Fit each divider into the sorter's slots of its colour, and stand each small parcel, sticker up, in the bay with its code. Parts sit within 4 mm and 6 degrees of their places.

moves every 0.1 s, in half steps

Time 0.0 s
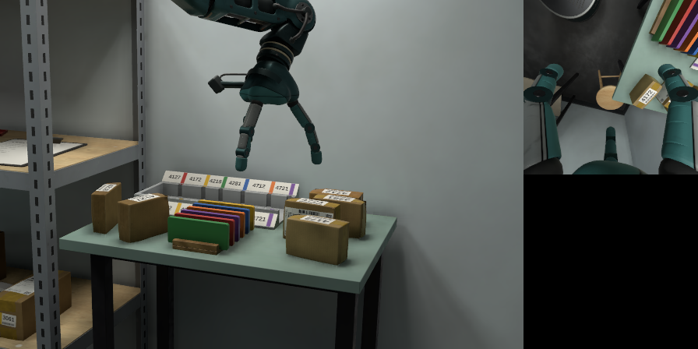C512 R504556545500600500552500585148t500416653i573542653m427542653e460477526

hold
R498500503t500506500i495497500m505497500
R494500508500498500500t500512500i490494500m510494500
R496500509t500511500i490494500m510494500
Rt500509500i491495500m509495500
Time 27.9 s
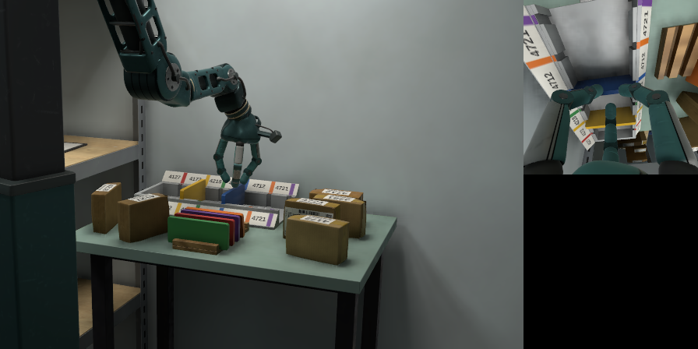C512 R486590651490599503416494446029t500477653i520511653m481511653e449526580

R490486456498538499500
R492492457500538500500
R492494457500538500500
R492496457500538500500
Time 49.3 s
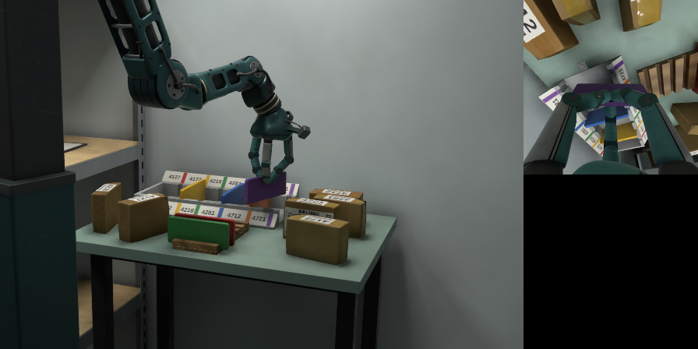C512 R507585634495600503406497465005t500493649i507504649m485509652e452528572

R535502540503462502500
R535506540502462501500
R533508539502462501500
R525508533502468501500
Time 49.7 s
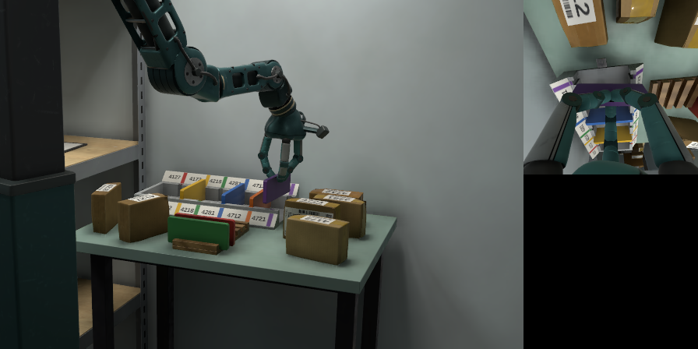C512 R513586641493600503418496444005t500493649i507504649m485509652e460523579

R520510524502478501500
R512510514503486500500
R505508506503492500500
R500506503
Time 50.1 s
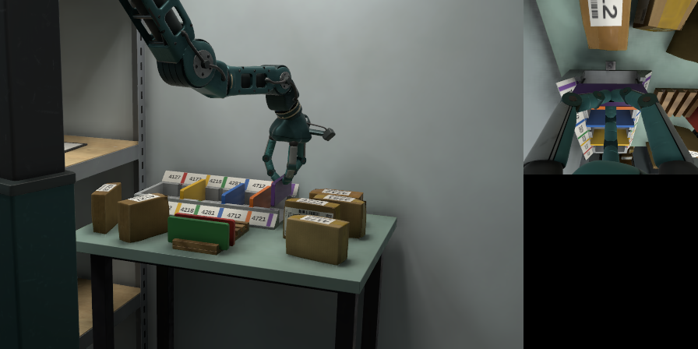C512 R516589645492600503425496434005t500493649i507504649m485509652e464519582

hold
R500500500
hold
hold
R498504499497500500500
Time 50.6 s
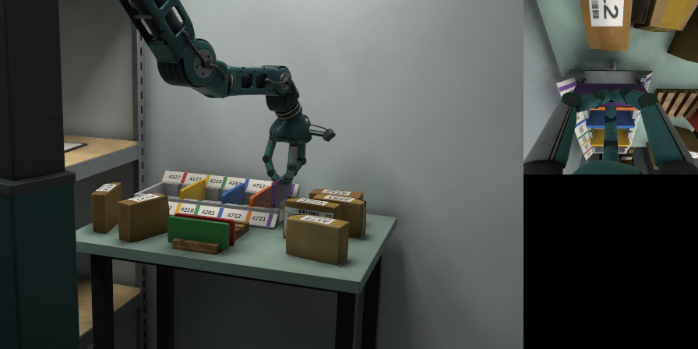C512 R516589645492600503425496434005t500493649i507504649m485509652e465519582

R498506499496500499500
R500506500
R500506500
R500508500
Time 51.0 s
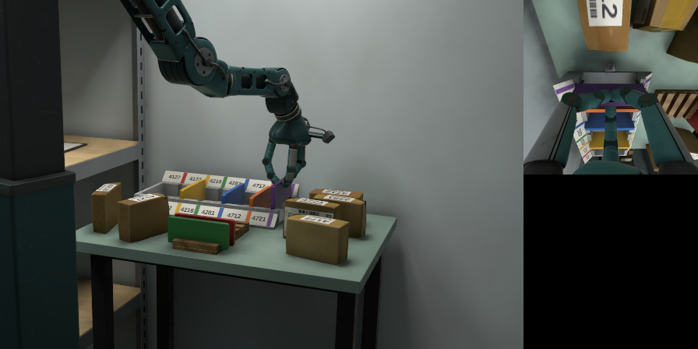C512 R516590645493600501425495434005t500493649i507504649m485509652e465518583

R500508500
hold
hold
hold
R500510500
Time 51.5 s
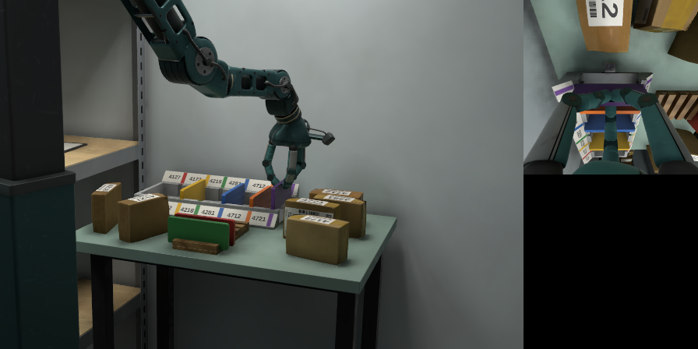C512 R516591645493600501425495434005t500493649i507504649m485509652e465518583

R500522500
R500528500
R500530500
R500526500
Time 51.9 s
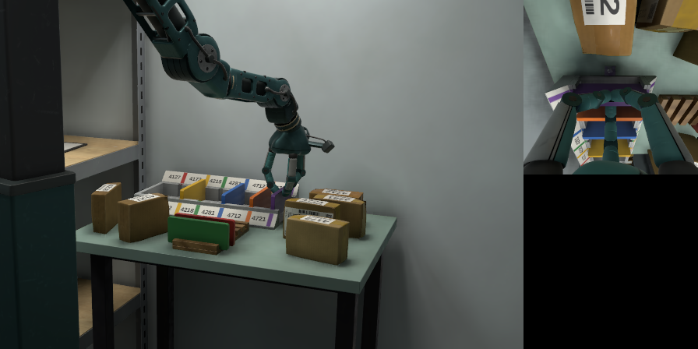C512 R516596645493600501425495434005t500493649i507504649m485509652e466516585

R500520500
R500512500
hold
R498506499
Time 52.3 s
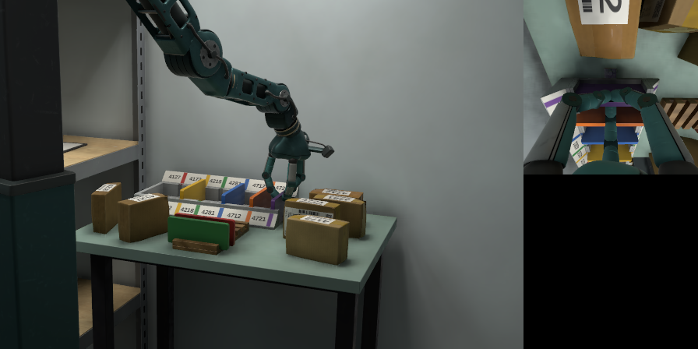C512 R516599645493600502425496434005t500493649i507504649m485509652e467515586

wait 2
Rm521488488
R498504499t500503498i493496495m515491492
Rt500493501i504502500m504497497
R498502499t500486503i511507503m497502500
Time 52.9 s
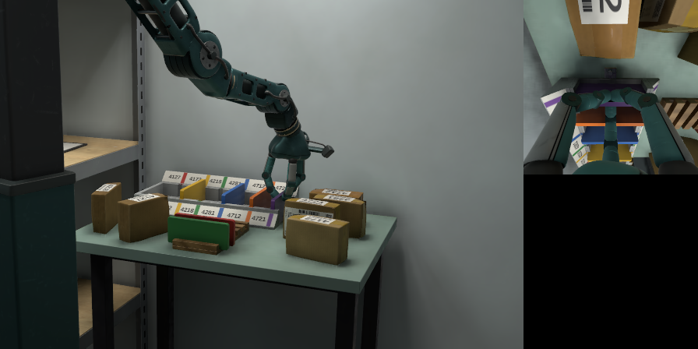C512 R516599645493600502425496434006t500491649i507504649m485509652e467515586

Rt500486504i513507504m496502501
R498496499t500489503i512507504m495503501
R500482500t500496501i506503501m497502500
R500470497500502500500t500499500i501501500m499501500
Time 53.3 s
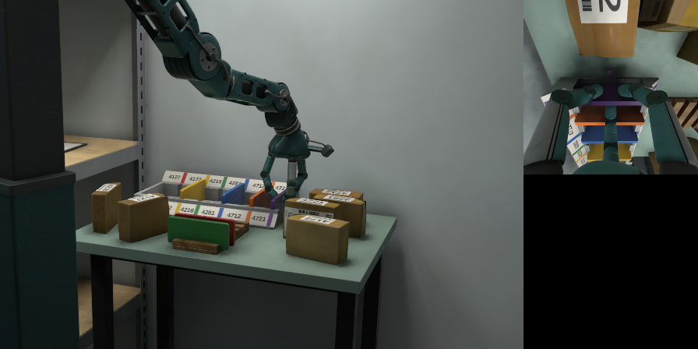C512 R516597645493600501425495434030t500477653i520512653m481511653e466516585

R491464489500512500500t500501500
R480464476500522500500t500501500
R470472463500530500500
R465480457500536500500
